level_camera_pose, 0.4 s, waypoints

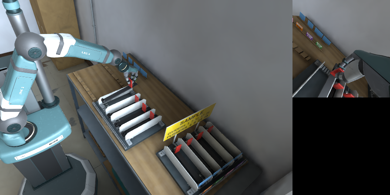R -38 769 873, -2 100 -4, 79 4 61, 1, tips 15 38 124, 24 53 125, 7 54 125. Base. Camera 948, 5 72 70, 100 -7 0
R491692468498600496579504561001t500500500i500500500m500500500 B500500500

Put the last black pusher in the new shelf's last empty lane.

R490704470497600500582503556000t502517494i498492497m498492496
